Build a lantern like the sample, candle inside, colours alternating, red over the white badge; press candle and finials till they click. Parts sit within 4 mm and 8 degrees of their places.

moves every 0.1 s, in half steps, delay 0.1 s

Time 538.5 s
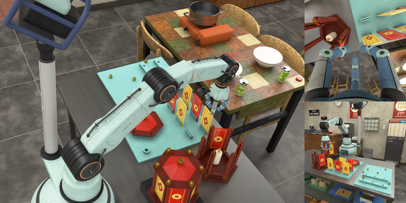C543 R591772541499600500538500593029t500477646i519511646m481511647e523697489

R434532576500558500500
R434532576500558498500
R436532576500556498500
R437534574500552500500
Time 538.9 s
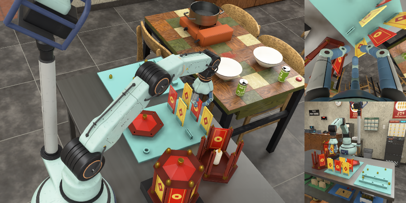C543 R575780560501600500577500564029t500477646i519511646m481511647e514697499

R442536567500542500500
R453536553500528500500
R467536536500516500500
R485524519500508500500
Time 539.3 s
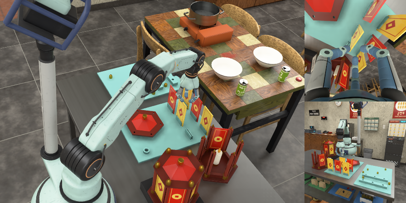C543 R565787571501600499589500545029t500477646i519511646m481511647e511701505

R494510507
hold
hold
R502510498t500504500i496498500m505497500
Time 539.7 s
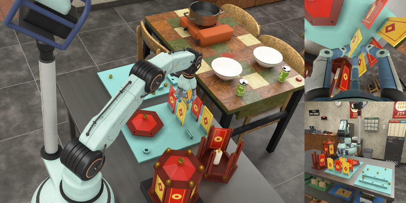C543 R563789572501600499590500543029t500477646i519511646m481511647e511703507

R504520499
R504528501t500504500i496498500m505497499
R502528500t500504500i496497500m505497499
R500524500t500504500i496497500m505497500
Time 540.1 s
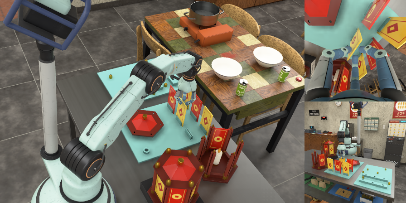C543 R564794572501600499590500543019t500482646i516509647m485508647e512704508

R500516500t500504500i496497500
R500508500t500504500i495498500m504498500
Rt500504500i495498500m505497500
Rt500504500i495498500m505497500
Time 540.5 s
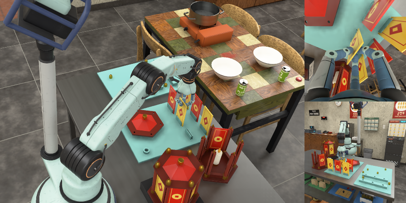C543 R564797572501600499590500543008t500487646i511506647m490506647e512706508

Rt500505500i495497500m505497500
Rt500499500i495497500m500500499
Rt500503498i496497497m505496496
Rt500509494i490493492m513492491
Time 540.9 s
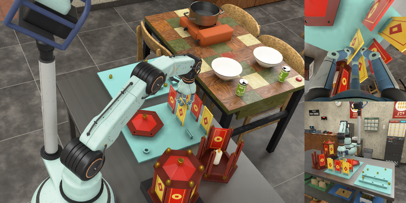C543 R564797572501600499590500543004t500488647i507505648m492505648e512706508

Rt500516492i484490487m519489487
R500496500t500516492i482490487m520489487
R500480500m519489487
R500460500
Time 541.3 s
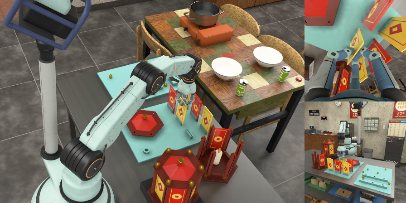C543 R564796572501600499590500543000t500490646i506504646m495504646e512706508

R500434498500502500500
R504412491500504500500
R512408472500510500500
R519416449500518502500
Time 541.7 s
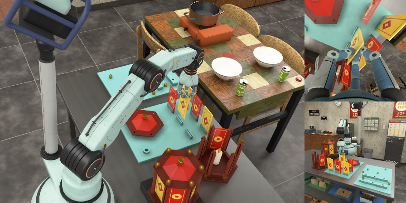C543 R565780571501600499591499541000t500490646i506504646m495504646e510700506

R527428432500530502500
R534432421500540502500
R534436419499546504500
R535438418499552504500
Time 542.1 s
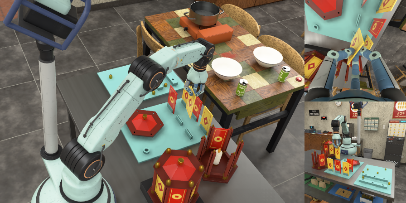C543 R571764555500600500599500517000t500490646i506504646m495504646e510690496

R535440418498554502500
R532440419498552502500
R532440419499552504500
R534446419500550502500
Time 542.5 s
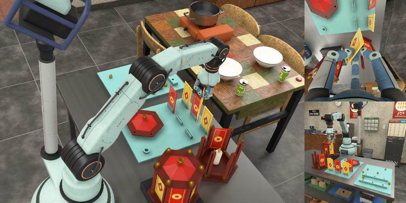C543 R579750537498600500597502477000t500490646i506504646m495504646e511683485

R537460416500546502500
R533482423500538502500
R525504442500526502500
R514520464500512500500
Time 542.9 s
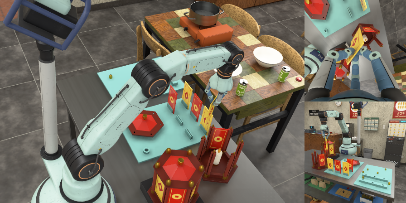C543 R586743520496600502584504447000t500490646i506504646m495504646e513679476

R506516483
R501504496500502500500
hold
R502500500498500500500
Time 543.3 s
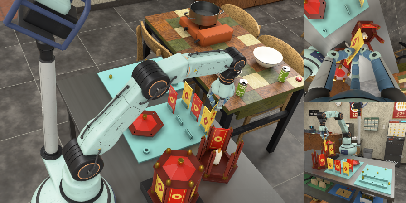C543 R588746517496600502582504443000t500490646i506504646m495504646e513679474

hold
hold
R501510496498500502500
R503520495497500503500
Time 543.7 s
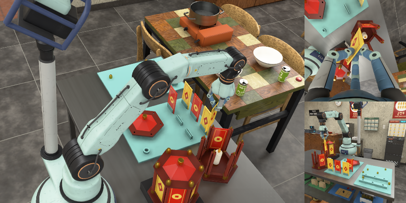C543 R588746516496600501582504443000t500490646i506504646m495504646e513679474

R505524497497500503500
R502522498
R500522500
R498524500
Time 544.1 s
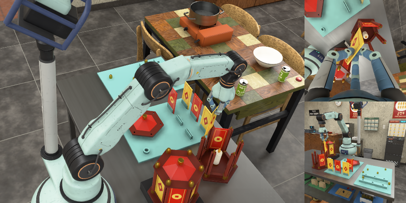C543 R588751516494600499582504443000t500490646i506504646m495504646e515681475

R500528500
R500528502
R500518502500500498500
hold
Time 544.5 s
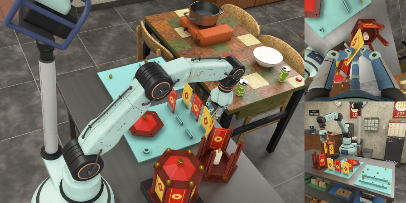C543 R588757516494600499582504443000t500490646i506504646m495504646e516681476

hold
hold
R498518500498500500500
R496540501498500498500
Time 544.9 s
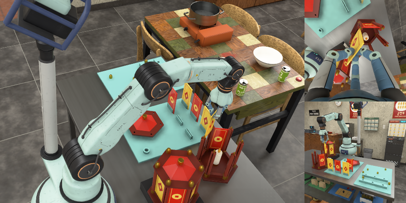C543 R588758516495600499582503443000t500490646i506504646m495504646e515681475

R497560503498500498500
R498574502498500498500
R500584502498500498500
R500584502
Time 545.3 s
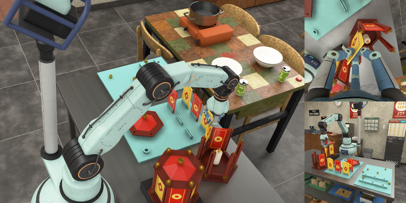C543 R588772516497600498582501443000t500490646i506504646m495504646e516683477

R500582500
R500566500
R500550500
R500536500
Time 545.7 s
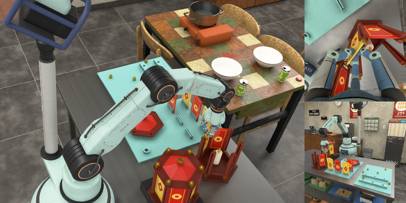C543 R588789516497600497582501443000t500490646i506504646m495504646e520688479

R500518500
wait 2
R500504500t500511494i487492491m514491490
R500502500t500504498i495497497m505497497
Rt500499500i501501500m499500500
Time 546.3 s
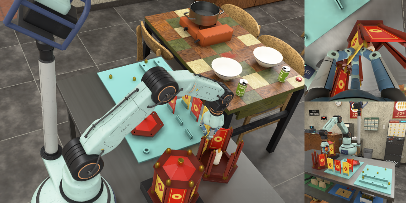C543 R588792516497600498582501443000t500490646i506504646m495504646e521689480

R500502500t500497500i503501500m497501500
Rt500495500i504502500m496502500
Rt500494500i506503500m493503500
Rt500495500m493503500
R500498500t500499500
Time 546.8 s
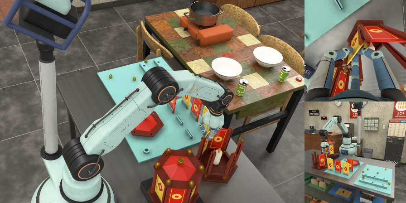C543 R588792516497600498582501443010t500484646i510506646m491506646e521689480

Rt500499500i504502500m496502500
R500486500t500495500i506503500m494503500
R500468500t500495500
R500444502
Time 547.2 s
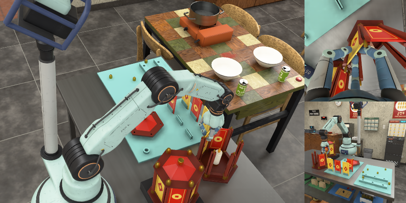C543 R588791516497600498582501443020t500481646i515509646m484509646e521689480

R497424503500498500500
R493424515500496500500
R487436532500492500500
R475464556500486500500
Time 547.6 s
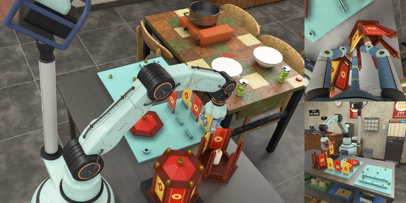C543 R587776518498600498583501444028t500478646i519511646m481511646e517684478

R467492577500478500500
R462510588500470500500
R462518590500464498500
R461518592500460498500
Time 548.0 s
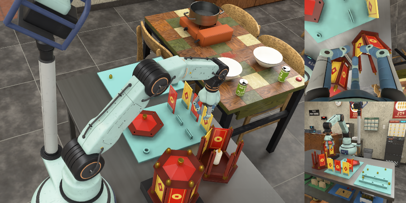C543 R579773536499600497593500462028t500478646i519511646m481511646e513686487

R459520593500458498500
R459520593502456498500
R459520591502456498500
R459522591502458498500
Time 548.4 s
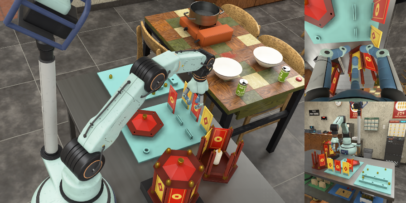C543 R571776554501600497599499490028t500478646i519511646m481511646e511691496

R459522591502458498500
R459520593502460498500
R461520594502462498500
R462524590502466500500
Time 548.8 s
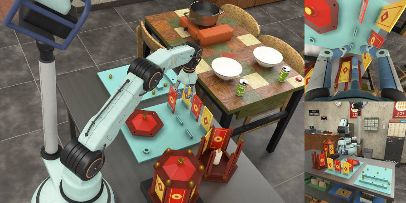C543 R562781574503600498598498522028t500478646i519511646m481511646e509700507

R463526586502472500500
R471528565502482498500
R483530539502490498500
R491522521
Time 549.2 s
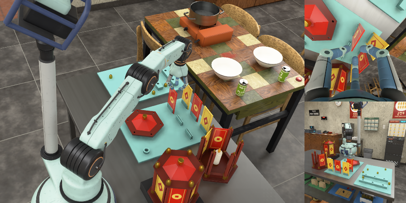C543 R554787592503600500591497542028t500478646i519511646m481511646e506716518

hold
hold
R502510498t500502500i499499500m501499500
R504520499t500504500i496498500m504498500
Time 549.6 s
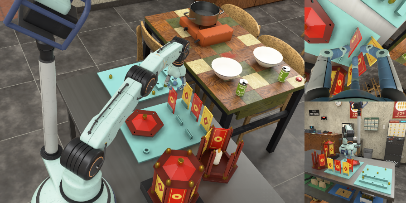C543 R553789595503600500590497543028t500478646i519511646m481511646e506720520

R504528501t500504500
R502530500t500504500i496498500m504498500
R500526500t500504500i496498500m504498500
R500516500t500504500i496498500m504498500
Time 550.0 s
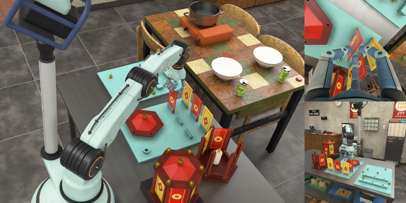C543 R553796595503600500590497543019t500482646i515509646m485509646e506722521

R500508500t500504500i496498500m504498500
Rt500504500i496498500m504498500
Rt500504500i496497500m504498500
Rt500504500i496497500m504498500
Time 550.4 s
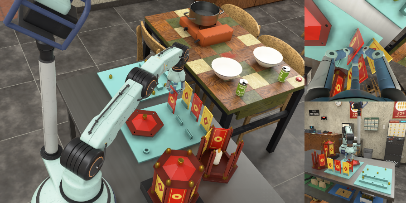C543 R553797595503600500590497543010t500487646i511507646m489507646e506722521

Rt500501500i496497500m504497500
Rt500499500i495497500m500499500
Rt500502499i498499499m501499499
Rt500508496i493495495m507495495
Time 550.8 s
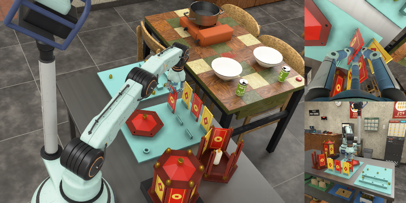C543 R553797595503600501590497543004t500488647i508505647m492505647e506722521

R500498500t500514493i486491489m515491490
R500482500t500516491i482489486m519489487
R500462500i483489487m517490488
R500434498t500515492i484490488
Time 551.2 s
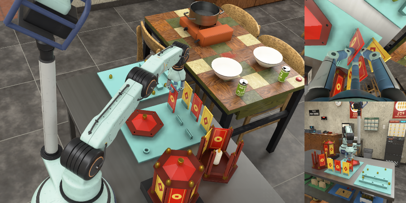C543 R553795595503600500590497543000t500490646i505504646m494504645e506722521

R503414495
R513414476500504500500
R526424459500508500500
R538438441500512500500
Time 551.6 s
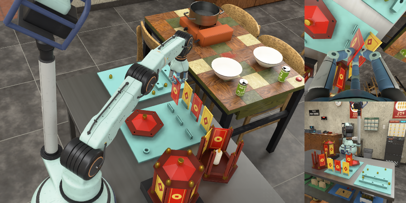C543 R556777591504600501591496541000t500490646i505504646m494504645e506716518

R545446428500516500500
R547452424500520500500
R550452421498522500500
R550452421498524502500
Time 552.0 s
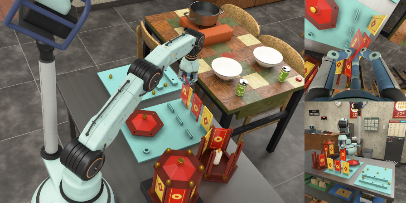C543 R566765576504600501596496529000t500490646i505504646m494504645e509702508

R550452423498526502500
R550454423500528500500
R550454423500528500500
R550452423498528500500
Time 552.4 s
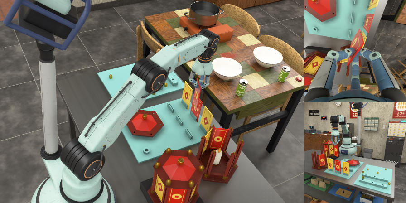C543 R577755559503600500600497509000t500490646i505504646m494504645e512694498

R550452421498530500500
R550456421500530500500
R550462421500530500500
R553476419498530500500
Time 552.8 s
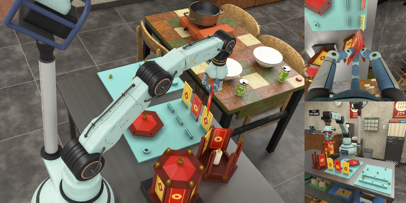C543 R588745541503600499599497486000t500490646i505504646m494504645e517691490

R555488416498530500500
R556496414500530500500
R556500414500530500500
R553502416498528500500
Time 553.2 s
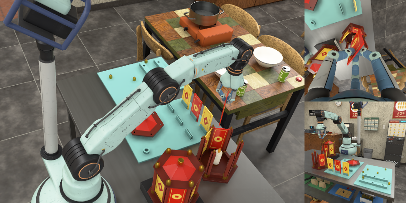C543 R601742522503600499593497464000t500490646i505504646m494504645e523692482

R556502414498524500500
R553504418500520500500
R550510423500518500500
R537518445498512500500
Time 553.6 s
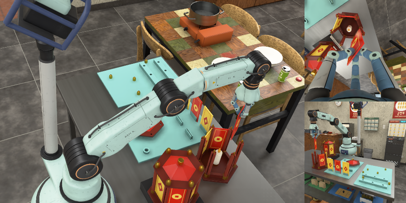C543 R613743503502600498585497447000t500490646i505504646m494504645e531697475

R521522468498506500500
R509512486
hold
R500500500
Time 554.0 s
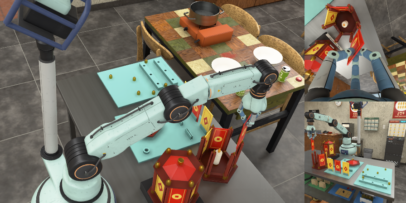C543 R617746497502600497583497444000t500490646i505504646m494504645e535701471

hold
hold
hold
R499512496
R498524491500500502500
